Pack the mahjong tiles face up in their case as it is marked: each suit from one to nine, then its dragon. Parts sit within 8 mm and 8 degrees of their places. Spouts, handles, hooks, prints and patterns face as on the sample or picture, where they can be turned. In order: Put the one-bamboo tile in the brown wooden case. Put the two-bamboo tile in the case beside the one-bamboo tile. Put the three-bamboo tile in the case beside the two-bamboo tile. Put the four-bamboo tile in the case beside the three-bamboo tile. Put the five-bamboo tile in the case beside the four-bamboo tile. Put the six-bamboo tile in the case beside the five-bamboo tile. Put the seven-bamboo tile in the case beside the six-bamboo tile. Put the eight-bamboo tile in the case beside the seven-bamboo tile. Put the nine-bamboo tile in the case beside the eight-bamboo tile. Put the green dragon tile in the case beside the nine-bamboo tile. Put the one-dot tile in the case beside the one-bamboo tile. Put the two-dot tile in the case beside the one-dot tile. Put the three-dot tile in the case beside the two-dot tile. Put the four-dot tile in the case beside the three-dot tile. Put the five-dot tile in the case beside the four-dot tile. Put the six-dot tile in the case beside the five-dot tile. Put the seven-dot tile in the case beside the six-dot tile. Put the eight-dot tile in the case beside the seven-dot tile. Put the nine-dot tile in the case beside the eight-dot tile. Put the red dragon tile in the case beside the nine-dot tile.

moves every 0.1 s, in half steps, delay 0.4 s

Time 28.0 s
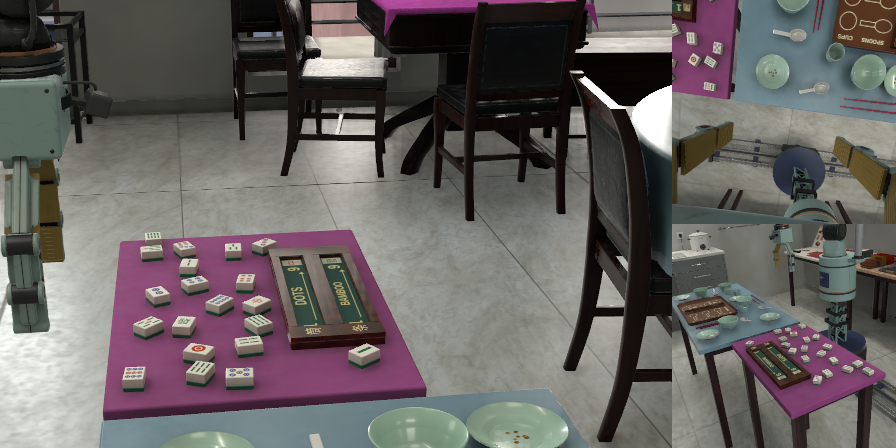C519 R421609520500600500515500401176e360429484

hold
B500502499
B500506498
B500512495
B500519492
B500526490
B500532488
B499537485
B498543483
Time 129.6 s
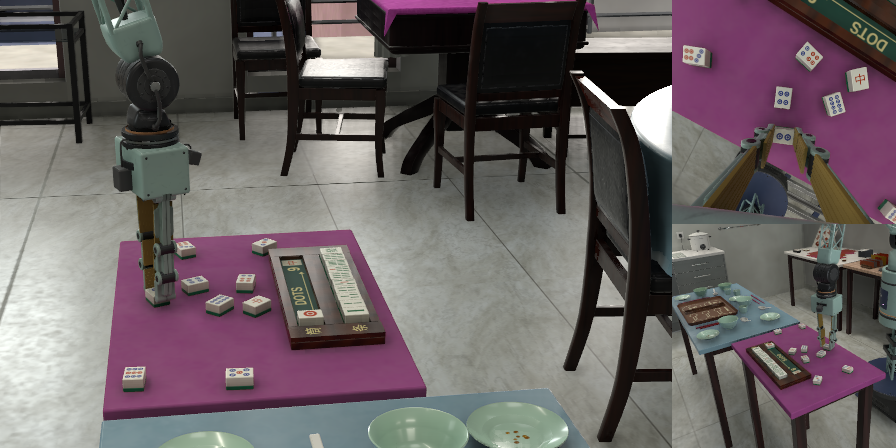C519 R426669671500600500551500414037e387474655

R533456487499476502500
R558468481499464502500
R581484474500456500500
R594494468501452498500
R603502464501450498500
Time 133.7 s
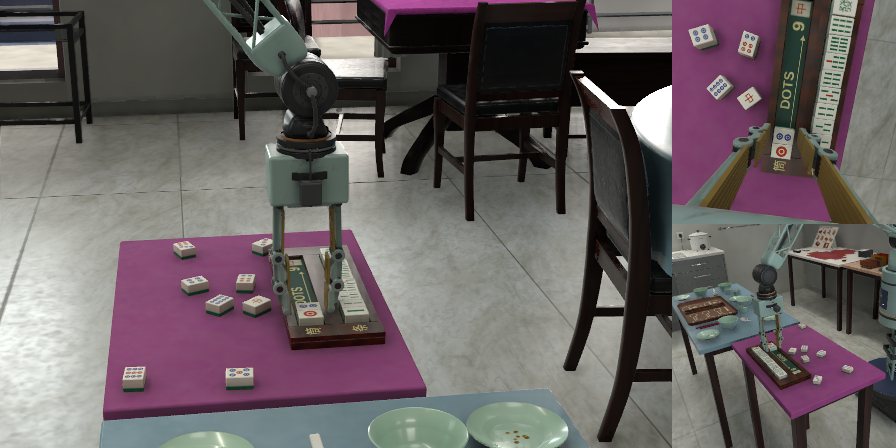C519 R488666648500600500599500514055e408496633

R486482555500484500500
R477492577500478500500
R472498593499476502500
R473500600499476502500
R473502600500476500500
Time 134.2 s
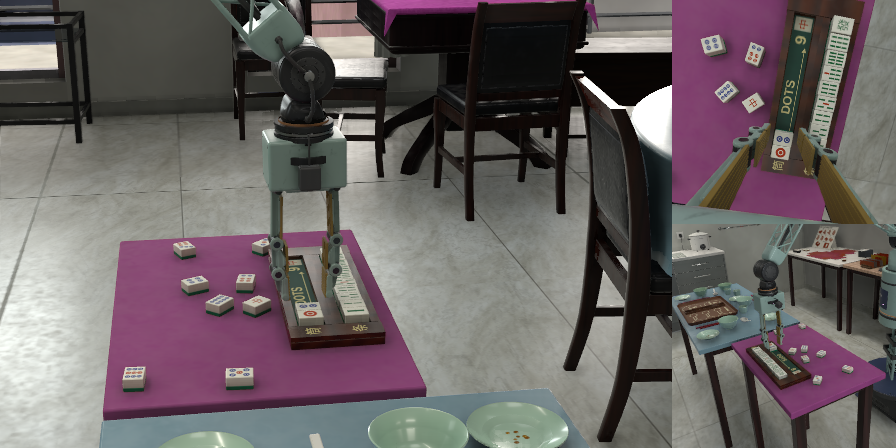C519 R487660653500600500598500519055e406492635

R473500600502476501500
R472500602502476501500
R472500602502476501500
R470500601503476499500
R473500600503476499500
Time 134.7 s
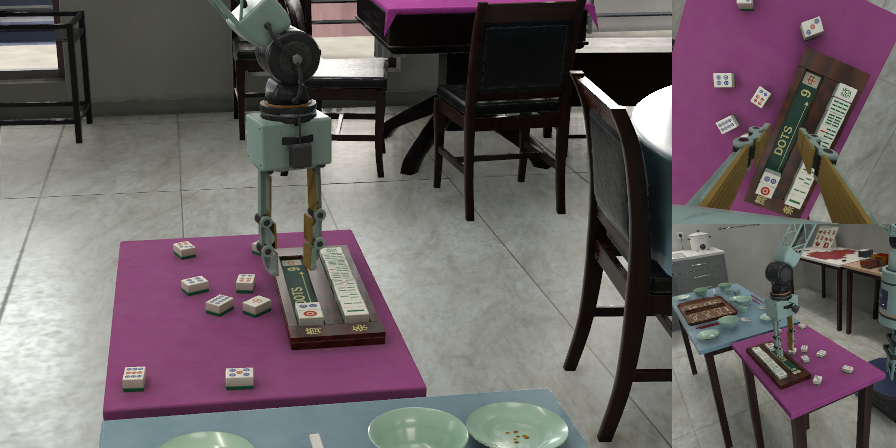C519 R480660678500600499591500541055e401491650

R472500602502476501500
R473502600502476501500
R473504596502476501500
R479510583503480499500
R481518563503482499500
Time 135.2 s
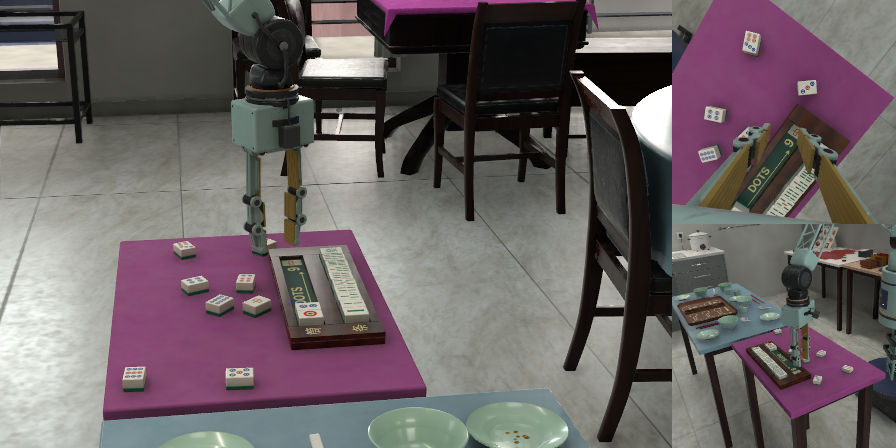C519 R472660705500600499580500560055e396493667

R489520538504486500500
R495514516
R500508504
hold
R500502500500500500500
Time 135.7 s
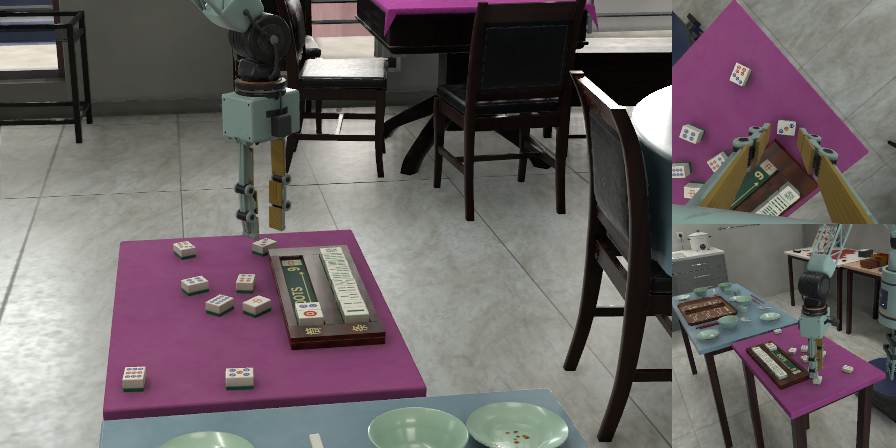C519 R466662727500600499567501575055e391499681

hold
hold
R501510498
R500520500
R500526500
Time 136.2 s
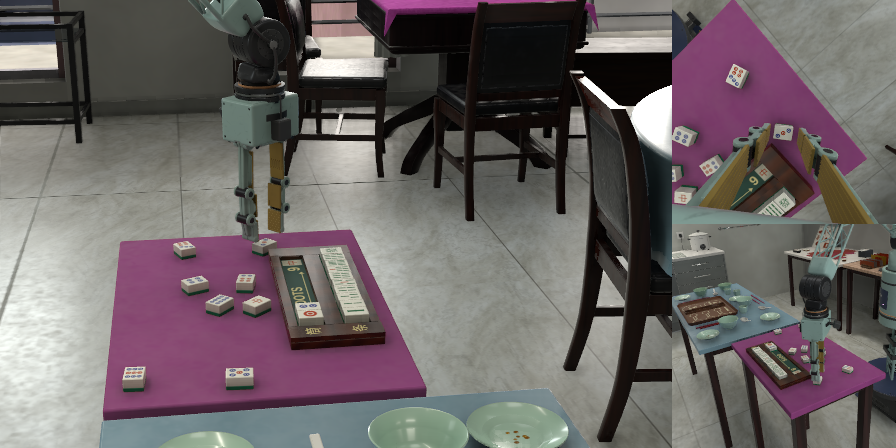C519 R466664728500600500565500576055e391500683

R500522500500500500460
R500512500501500498460
R502506501501500498460
R500500500
R500500500500500500460
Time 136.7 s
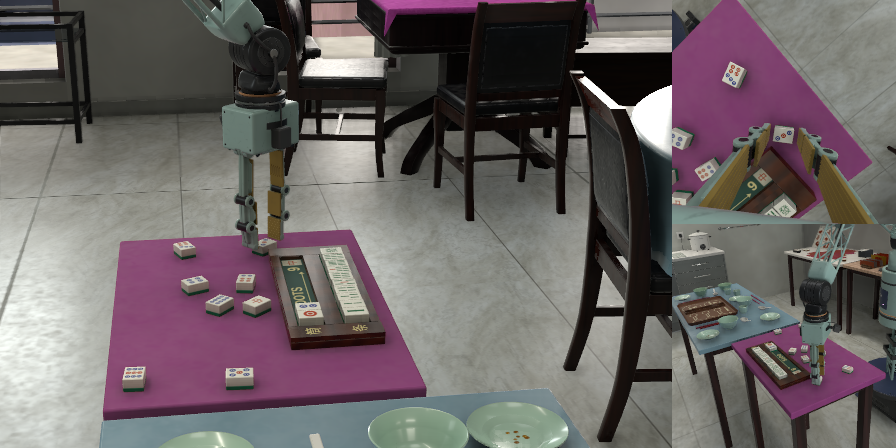C519 R466668728500600499565501576055e392503683

R498500499500500500490
R500500500500500500490
R500500500500500500490
hold
hold
